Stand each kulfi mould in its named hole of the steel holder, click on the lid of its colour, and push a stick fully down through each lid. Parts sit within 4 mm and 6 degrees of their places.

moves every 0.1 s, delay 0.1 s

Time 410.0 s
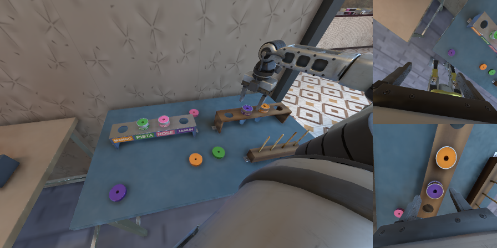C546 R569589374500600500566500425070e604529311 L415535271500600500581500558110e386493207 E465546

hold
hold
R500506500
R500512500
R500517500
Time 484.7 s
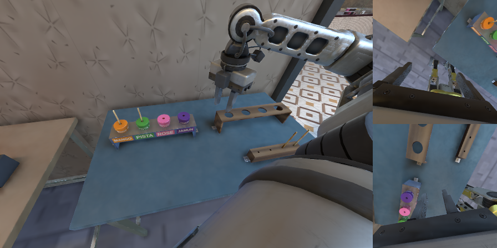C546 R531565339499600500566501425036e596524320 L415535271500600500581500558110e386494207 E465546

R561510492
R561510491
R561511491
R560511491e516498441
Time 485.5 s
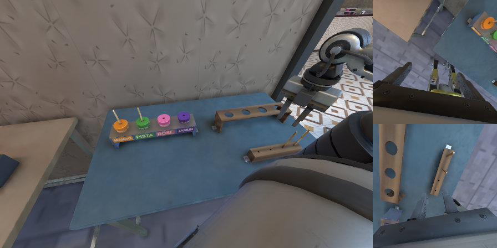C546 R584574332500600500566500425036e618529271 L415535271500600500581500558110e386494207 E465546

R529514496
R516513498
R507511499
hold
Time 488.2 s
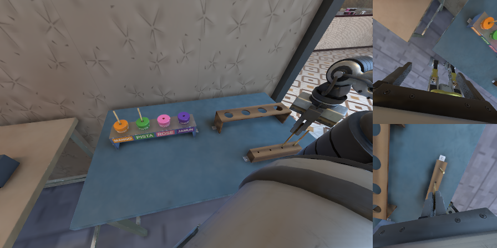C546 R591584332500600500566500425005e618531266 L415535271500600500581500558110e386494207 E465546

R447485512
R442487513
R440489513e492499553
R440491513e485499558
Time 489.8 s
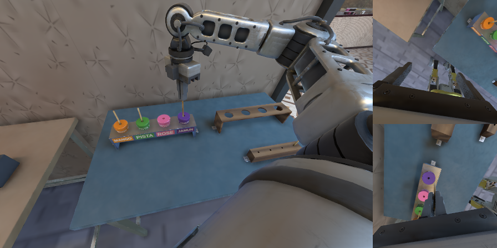C546 R492565353500600499566499425005e562521340 L415535271500600500581500558110e386493207 E465546

R468504508
R481506505
R491507503
R497505501
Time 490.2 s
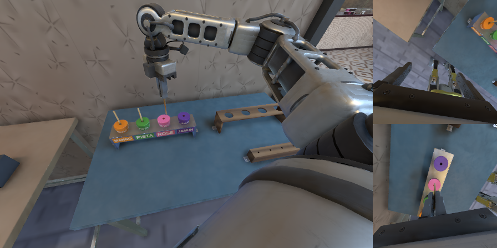C546 R477566356500600500566499425005e548520343 L415535271500600500581500558110e386494207 E465546

hold
hold
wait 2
R498501498
R495502496
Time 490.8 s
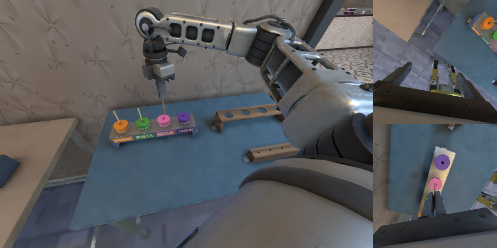C546 R477568356500600500566500425005e547521343 L415535271500600500581500558110e386494207 E465546

R495505496
R497508497
R499511498
R500514499
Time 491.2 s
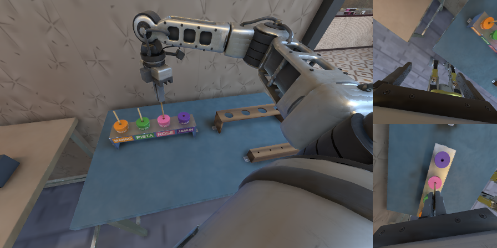C546 R475570355500600500566500425005e546522343 L415535271500600500581500558110e386494207 E465546

R500520500
R500527500
R500532500
R500533500
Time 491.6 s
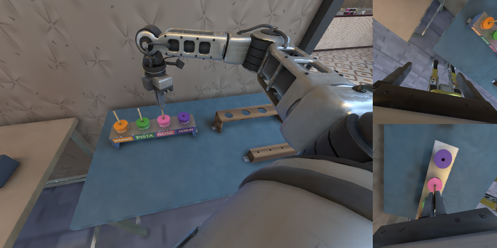C546 R475578355500600500566500425005e546525343 L415535271500600500581500558110e386494207 E465546

R500527500
R500519500
R500510500
hold
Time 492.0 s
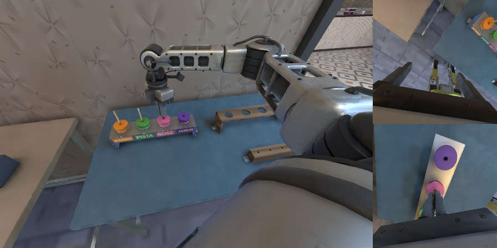C546 R475587355500600500566500425005e546529343 L415535272500600500581500558110e386494207 E465546

hold
hold
R501506500
R501503500500500500531
R500502500
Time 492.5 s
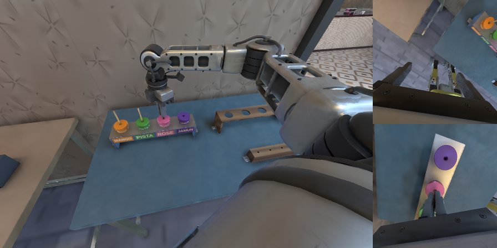C546 R475587355500600500566500425005e546529343 L415535271500600500581500558110e386494207 E465546

R500500500
hold
R500498500
R500492501
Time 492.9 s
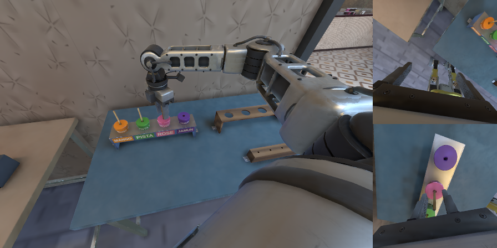C546 R475587355500600500566500425036e546529343 L415535271500600500581500558110e386494207 E465546

R500483500
R501469500
R502456500
R503445499
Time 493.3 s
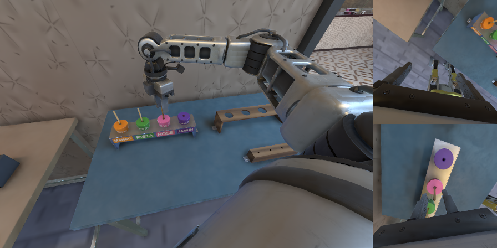C546 R475577355500600500566500425036e546526343 L415535271500600500581500558110e386494207 E465546

R506441499e500474498
R511445498e504474497
R515453497e509478496
R520468497e515481495
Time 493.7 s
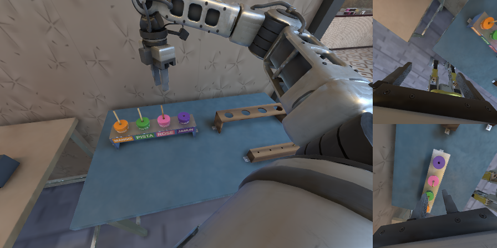C546 R479553354500600500566501425036e548516342 L415535271500600500581500558110e386494207 E465546

R525483496e523486494
R533497495
R541508493
R550515492
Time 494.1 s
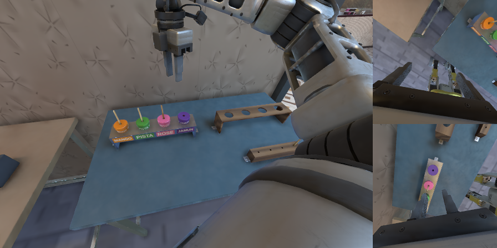C546 R494548352500600500566501425036e563512339 L415535271500600500581500558110e386494207 E465546

R556517491
R559517490
R560517490
R560518490
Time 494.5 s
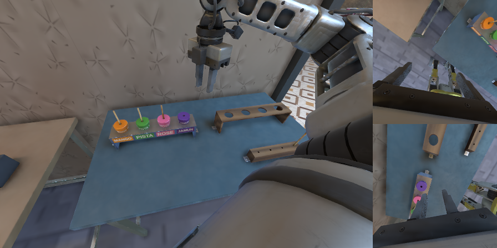C546 R516554348499600501566501425036e581518332 L415535271500600500581500558110e386494207 E465546

R560518490
R560517490
R560517490
R560517490
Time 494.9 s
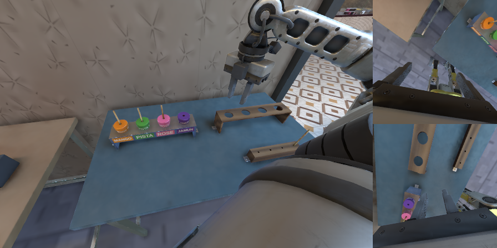C546 R543562344499600500566501425036e602526314 L415535271500600500581500558110e386494207 E465546

R559518490
R559518490e521504444
R560517490e516498444
R560517491e510498449
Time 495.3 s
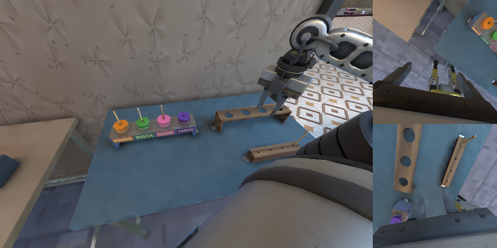C546 R569570340499600500566500425036e615531290 L415535271500600500581500558110e386494207 E465546

R560517491e505504456
R557516491
R553515491
R543512493
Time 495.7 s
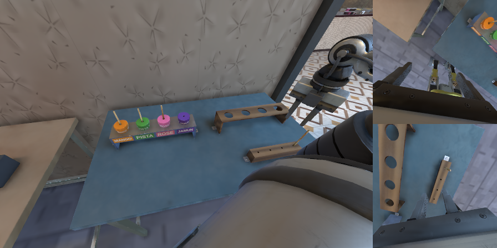C546 R594577336499600500566500425036e618532269 L415536271500600500581500558110e386494207 E465546

R532510494
R521506496e499504493
R513504498
R506502499
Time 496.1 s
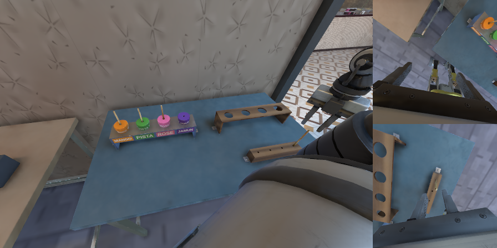C546 R607581333500600500566500425036e617532262 L415535271500600500581500558110e386494207 E465546

hold
hold
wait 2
R500505500
R500511500
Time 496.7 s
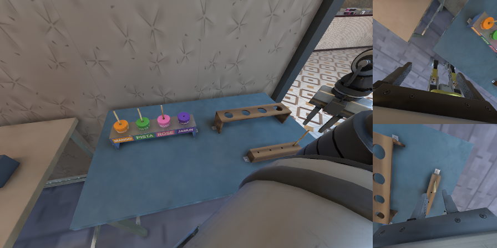C546 R608582333500600500566500425036e617532262 L415535271500600500581500558110e386494207 E465546

R500520500
R500527500
R500527500e499508501
R500523500
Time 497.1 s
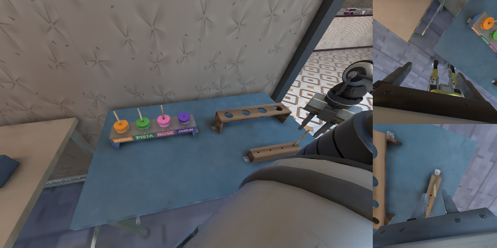C546 R608590333500600500566500425036e617533262 L415535271500600500581500558110e386494207 E465546

R500517500
R500510500500500500464
R500504500
hold
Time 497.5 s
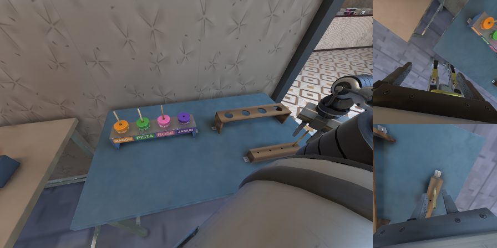C546 R608598333500600500566500425032e617536262 L415536271500600500581500558110e386494207 E465546

R500500500
R500499500
R500492500
R500483500
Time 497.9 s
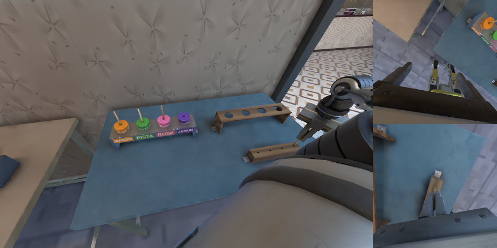C546 R608598333500600500566500425005e617536262 L415536271500600500581500558110e386494207 E465546

R499475500
R497470501e501495500
R485472504e501498507
R470477508e501500516
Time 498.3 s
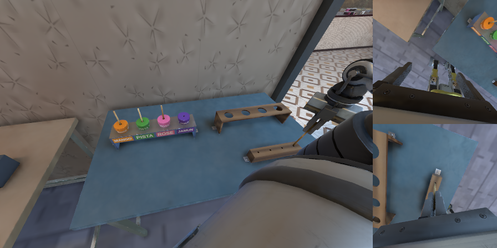C546 R607585334500600500566500425005e617532262 L415535271500600500581500558110e386493207 E465546

R455482512
R445485514
R439487515
R438489516e494498548
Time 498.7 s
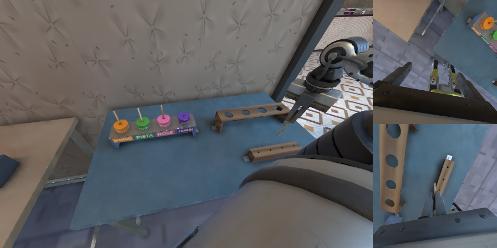C546 R586578339500600500566500425005e618531272 L415535271500600500581500558110e386494207 E465546

R438489516
R438489516
R438490516
R438490516
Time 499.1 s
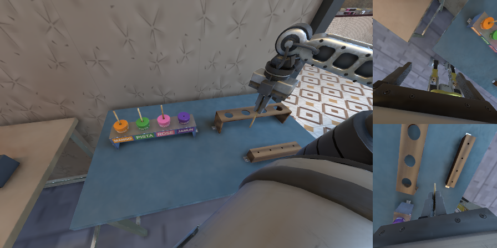C546 R555572347500600500566500425005e610528301 L415535271500600500581500558110e386494207 E465546

R438489516
R438489516
R438489516
R439490516e452489541
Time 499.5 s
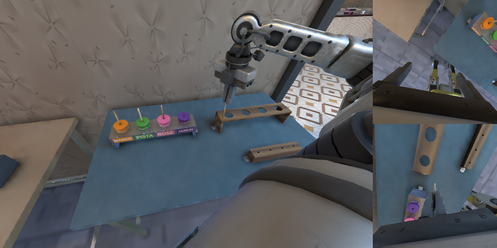C546 R531568352500600500566499425005e598526319 L415535271500600500581500558110e386494207 E465546

R440492515e451488535
R444493515e451493529
R454498512e458497521
R466502509
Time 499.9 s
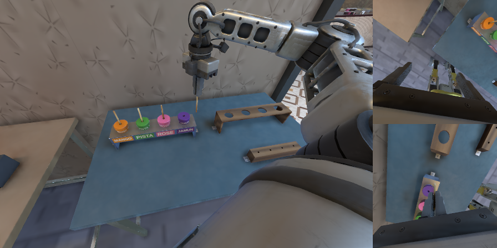C546 R504565359500600500566499425005e572521337 L415535271500600500581500558110e386494207 E465546

R479506505
R489508503
R496505502
hold
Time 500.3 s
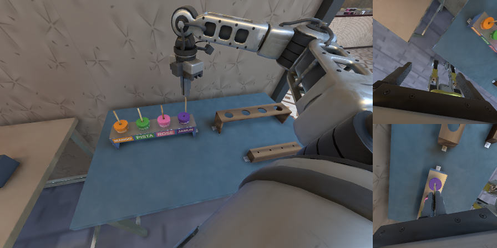C546 R498567361500600500566500425005e566522339 L415535271500600500581500558110e386494207 E465546

hold
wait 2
R498501497
R495503495
R495505495
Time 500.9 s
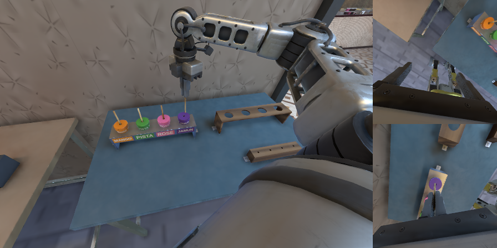C546 R497568360500600500566500425005e566522339 L415535271500600500581500558110e386494207 E465546

R497508497
R499511498
R500514499
R500520500
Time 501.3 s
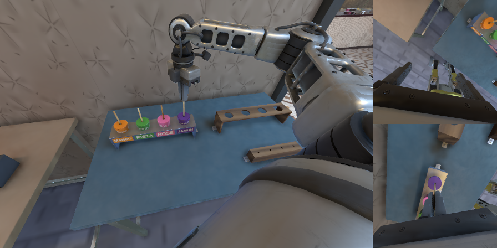C546 R496572359500600500566500425005e565524340 L415535271500600500581500558110e386494207 E465546

R500527500
R500532500
R501532500
R501526500
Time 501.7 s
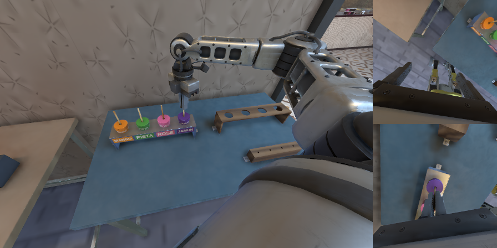C546 R496583359500600500566500425005e565527340 L415535271500600500581500558110e386494207 E465546

R500519500
R500511500
hold
hold
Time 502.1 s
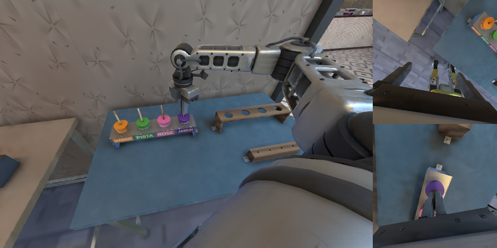C546 R496587359500600500566501425005e565529340 L415535272500600500581500558110e386494207 E465546

R501509500
R501508500
R501505500
R501502500500500500531
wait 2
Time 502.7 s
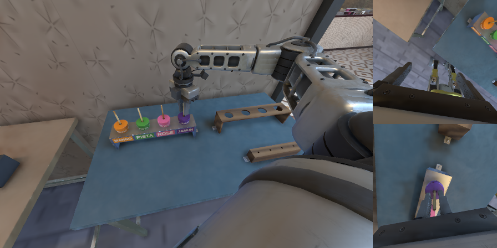C546 R496588359500600500566500425033e566529339 L415535271500600500581500558110e386494207 E465546

hold
R500497500
R500492500
R500484500
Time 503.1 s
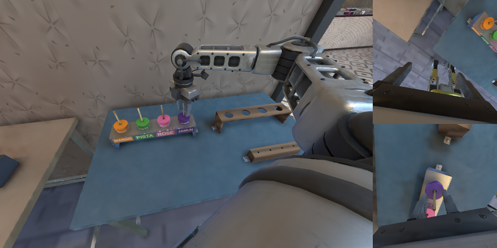C546 R496587359500600500566500425036e566529339 L415535271500600500581500558110e386494207 E465546

R500471500e499487500 Le500500499
R500461500e499483500
R501456498
R503454497499500500540
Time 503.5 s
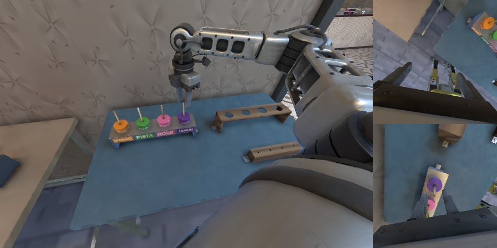C546 R496573359500600501566501425036e566524339 L415535271500600500581500558110e386493207 E465546

R504453496499500500540
R506455494500500499540
R509464490500500499534
R513474487
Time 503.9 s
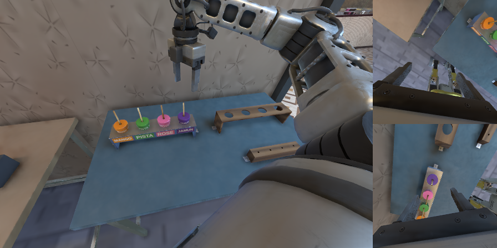C546 R498553356500600500566500425076e566518339 L415535271500600500581500558110e386493207 E465546

R517490484
R520504481
R524515477
R527521474
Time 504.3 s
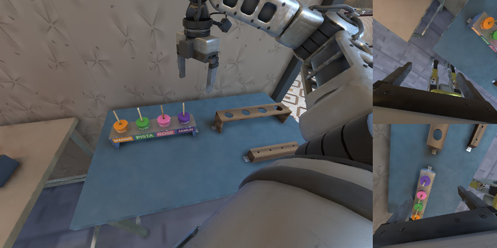C546 R506551349500600500566500425110e572517336 L415535271500600500581500558110e386493207 E465546

R529523472
R528523472
R524520476
R519515481
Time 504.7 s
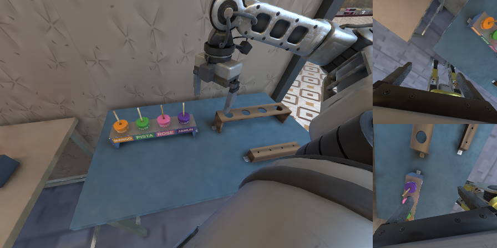C546 R519561337500600500566500425110e587522329 L415535271500600500581500558110e386493207 E465546

R514510487
R509507492
R504503496
R501501499
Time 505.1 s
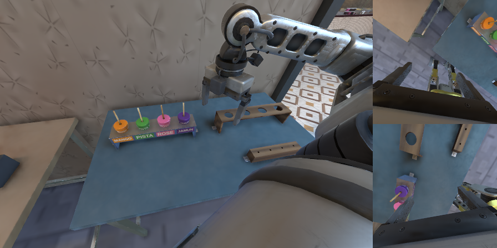C546 R524565332500600500566500425110e594524323 L415535271500600500581500558110e386493207 E465546

hold
hold
hold
hold
